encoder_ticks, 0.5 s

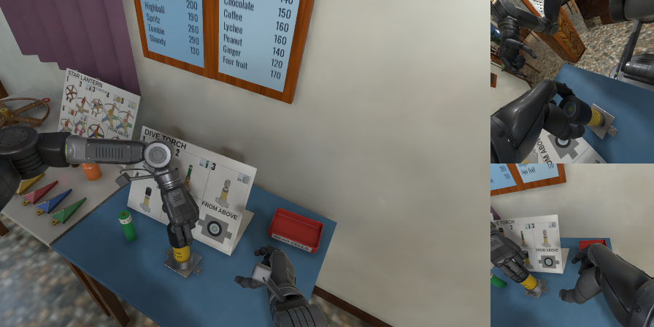R joints 29 51 -6 132 66 -72 65, 441 -177 233, 6 70 -71, 100 -8 0, 41, tips 15 8 124, 15 85 126, 6 43 74, -10 40 66, -21 39 59. L joints 99 31 -96 87 127 -70 -68, 461 50 163, 0 1 -100, 45 89 1, 61, tips 15 -9 124, 23 -85 126, 7 -85 126, -10 -40 66, -21 -39 60. Torso joints 222. Base. Camera 149 -278 819, 67 32 -67, 49 -87 7
2373,2630,1976,3546,2800,1227,2788,41,15,8,124,15,85,126,6,43,74,-10,40,66,-21,39,59,3176,2398,960,3034,3488,1251,1269,61,15,-9,124,23,-85,126,7,-85,126,-10,-40,66,-21,-39,60,222,0,0,2048

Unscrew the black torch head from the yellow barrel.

2372,2630,1976,3546,2800,1228,2788,41,15,8,125,15,85,126,6,43,74,-10,40,66,-21,39,60,3160,2182,977,2787,3464,832,688,51,15,-14,124,23,-81,126,7,-80,126,-10,-40,66,-21,-39,60,222,0,0,2048
